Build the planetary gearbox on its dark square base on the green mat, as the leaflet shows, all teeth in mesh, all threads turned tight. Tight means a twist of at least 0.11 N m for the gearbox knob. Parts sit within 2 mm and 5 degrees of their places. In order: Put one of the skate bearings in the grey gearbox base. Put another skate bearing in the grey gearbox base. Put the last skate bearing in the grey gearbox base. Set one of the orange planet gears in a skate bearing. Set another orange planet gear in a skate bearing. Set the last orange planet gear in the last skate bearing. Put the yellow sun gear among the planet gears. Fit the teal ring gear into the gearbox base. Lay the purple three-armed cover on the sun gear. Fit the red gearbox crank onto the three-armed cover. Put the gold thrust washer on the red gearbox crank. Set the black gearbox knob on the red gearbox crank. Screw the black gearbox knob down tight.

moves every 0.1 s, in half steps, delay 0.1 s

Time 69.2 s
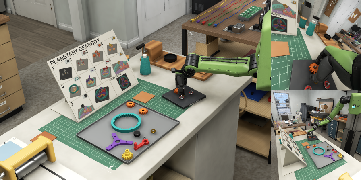C531 R537763671486599498488500599029t515516624i515576625m506543574r490540566e616709621

R490464493501502498500t500501500
R483460486501496496500
R474470477500484493500t501501500
R466482471501474491500
R461488468502468490500
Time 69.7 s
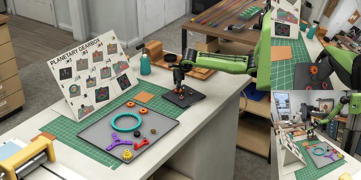C531 R533755668490599499485500599029t515516624i515576625m506543574r490541566e614708621

R461490468502466490500t500501500
R462494466504466491500
R462498466504464491500
R462500466504464491500
R462500466505466493500
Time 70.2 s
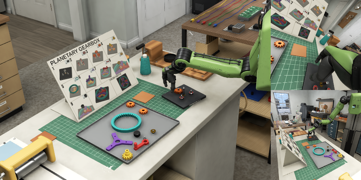C531 R524753659500600500455500589028t515517624i515576625m506543574r490541566e607711616

R464500465505466493500
R462500466506466492500
R462500466507466493500
R462500464506466495500
R460500462506466495500
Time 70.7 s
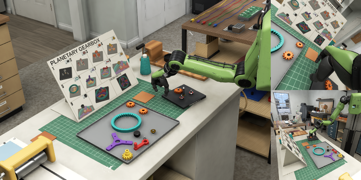C531 R514753650506600506428500570028t515517624i515576625m506543574r490541566e599713610

R462502464509466494500
R462502464509466494500
R463502462508468496500
R464510465506474499500
R466518469503480500500
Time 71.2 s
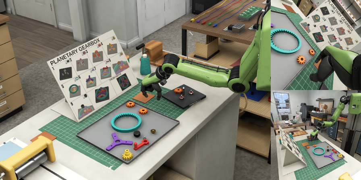C531 R503753641508598517410500543028t515517624i515576625m506543574r490541566e592714603

R481514479
hold
hold
R500500500500500500500
R498500499
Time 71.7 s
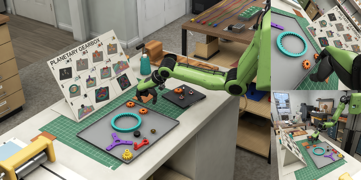C531 R499755637507598518406500535028t515517624i515576625m506543574r490541566e589714600

hold
B500500493
B500500483
B500500480
B500500488
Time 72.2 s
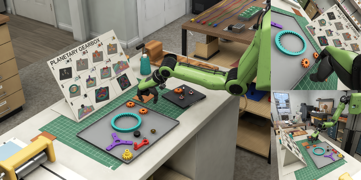C531 R501756639507598518407500537028t515517624i515576625m506543574r490541566e590714601

hold
hold
hold
hold
hold
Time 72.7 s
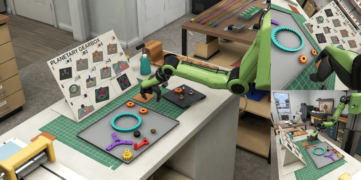C531 R504756642508598518408500539028t515517624i515576625m506543574r490541566e592714601

R486498489504488498500t500498500i500502500
R468498475508476498500
R461500468511472498500
R464506470509474496500
R473512478506482499500
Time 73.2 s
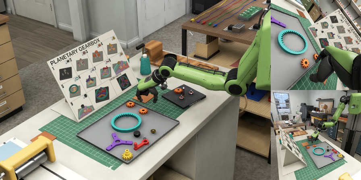C531 R498755638506597524403500525030t515516624i515578625m506543574r490541566e588714598

R487516487503490499500
R496512495
hold
R498500499
hold
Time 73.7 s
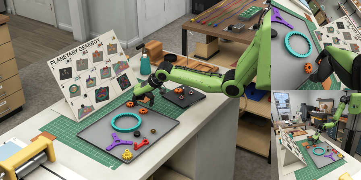C531 R494758635505596527401500516030t515516624i515578625m506543574r490541566e585714596

R498502499
R496512495
R494522494500498500500
R496526495500496500500
R498526496
R499522497
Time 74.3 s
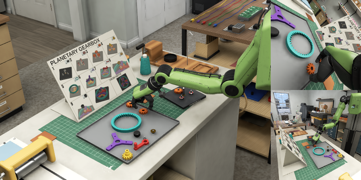C531 R493762634504596527401500515030t515516624i515578625m506543574r490541566e584714595

R500514500
R500506500
hold
hold
Rt500505500i500495500
hold
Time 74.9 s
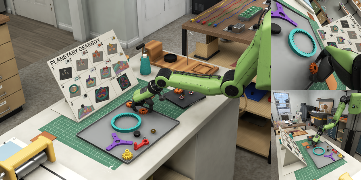C531 R493766634504596527401500515030t515516624i515578625m506543574r490541566e584714595

Rt500505500
Rt500504500i500495500
Rt500504500
Rt500504500i500495500
Rt500499500i500499500
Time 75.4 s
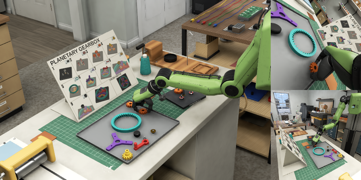C531 R493765634504596527401500515021t515522624i515572626m506543574r490541566e584714595

Rt501506499i501493499m500500499r500500499
Rt501513497i502486497m500500497r500500497
Rt502519495i503481495
Rt501517496m500500497r500500497
Rt500512498i501487497m500500497r500500497
Rt501510499i501489498m500500497
Rt501508499i501491498m500500497r500500497
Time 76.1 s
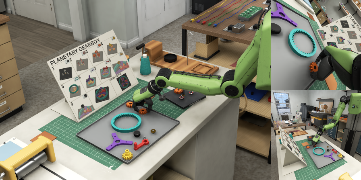C531 R493765634504596527401500515018t515524624i516569625m507543570r490541562e584714595

Rt501508499i501492499m500500497
R500494500m500500497r500501497
R500482500m500500497r500501497
R505466503500502500500
R518458509500506500500
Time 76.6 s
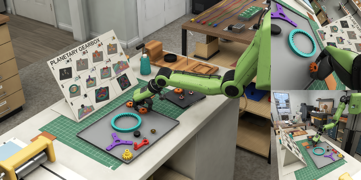C531 R493764634504596527401500515019t515523625i515570626m507543565r490541558e584714595

R542460520500512500500t501508498i501492498m500501499r500501499
R573470535500520500500
R592480545500526500500t501509498i501491498m500501499
R598488548500528500500t501511498i501489498
R598492548500530500500t501513497i501487497
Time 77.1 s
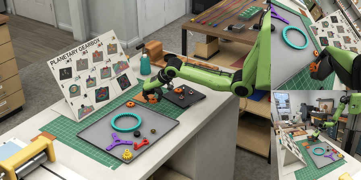C531 R508755641508596526404500529019t515523624i515570625m507544563r490543556e597716600

R598494548500532500500t502515497i502485496r500501500
R590496545501530498500t502517496i502484495
R573498537499526497500t502518496i503482495
R554506527500520500500t501519495i502483495
R536514518500512500500t500513497i501489497
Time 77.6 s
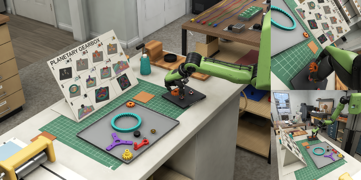C531 R533753652515596523416500554019t516523624i515568625m507545563r490543556e618714611

R520514510t500508499i500493499
R507506504
hold
Rt501508498
hold
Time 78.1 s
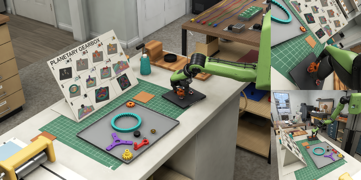C531 R538756655516596522419500558019t515523625i514570626m507545563r490543556e622713613

R500502500
R501508498
R501514498500498500500
R501518498500496500500
R501522498500496500500
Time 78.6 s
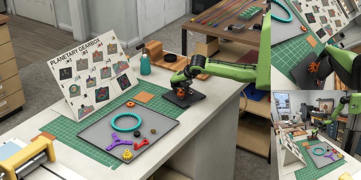C531 R538758655516596522418500557019t515523624i514570626m507545563r490543556e622713612

R501522498500494500500
R501518498503492499500
R501514498505488496500
R500510500505488496500t500508499i502492498
hold
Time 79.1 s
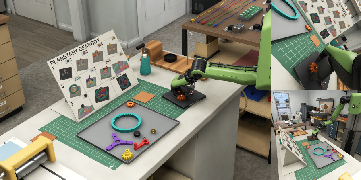C531 R538763654515595526414500551019t515523624i514569626m507545563r490543556e623714611

hold
hold
Rt500504499i500496499
Rt501500500i499500500
Rt500498500i500501500
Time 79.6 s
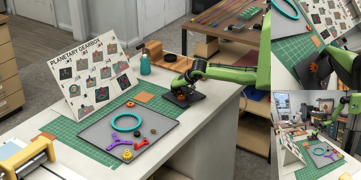C531 R538763655515595527413500549020t515522624i515569625m507545563r490543556e623714610

Rt500497500i500503500
Rt500496500i501504500
Rt500496500i500506500m500499503r500499502
Rt500498500i500504500m500500506r500499505
Rm500500506r500499505
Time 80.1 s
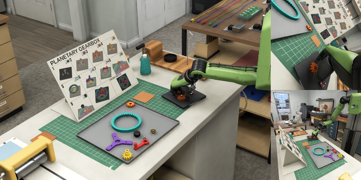C531 R538763655515595526413500549027t515517624i515575625m507544565r490543557e623714610

Rm500500506r500499505
Rm500499505r500499505
Rm500499504r500498504
Rr500499503
hold
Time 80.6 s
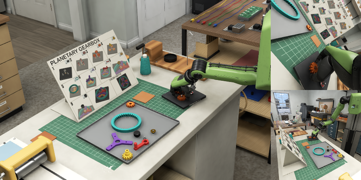C531 R538763655515595527413500549028t515517624i515576625m507543574r490540565e623714610

R500494500t500505500i500495500
R500482500500502500500
R491470499499506502500t500505500i500495500
R477462499497508501500t500504500i500495500
R452466498493508503500t500504500i500495500
R424478497488508507500t500504500i500495500
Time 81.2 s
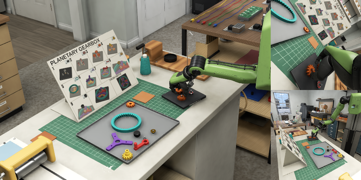C531 R536757654516596525415500553019t515523624i515570625m507543574r490541566e621714611

R404488494487508509500t500504500i500495500
R399494495486506510500t500504500i500495500
R399498495486506510500t500505500i500495500
R400498493486506510500t500505500i500495500
R400498493485506512500t500505500i500495500
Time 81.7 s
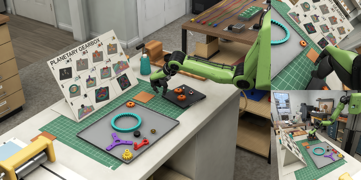C531 R511754653510599512419500559010t515529624i515563626m507543574r490541566e596713608

R400500493487506513500t500505500i501495500
R409500494489504510500t500505500
R425504495493500507500t500501500
R446510496497498505500t501506498i501493498r500500499
R469516497499496502500t500502500i499500500r500499500
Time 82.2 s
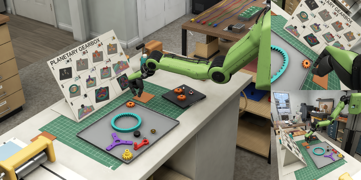C531 R485754651501600501421500561000t515535625i516557626m507543574r490541566e572703607

R484514499
Ri499503501r500500501
R500502500
hold
hold
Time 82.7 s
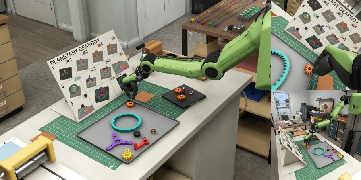C531 R481757650500600500420500560000t515537625i516556626m507543574r490540566e567699607

hold
R495506497500498500500
R490512496
R489516495500496500500
R492516495
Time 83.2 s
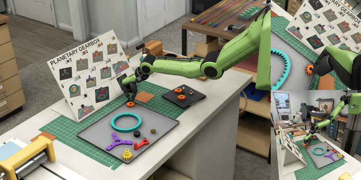C531 R480759650500600500419500559000t515537625i516556626m507543574r490540566e566698607

R495516497
R501518498500498500500
R506512494
R511506490
R515506488
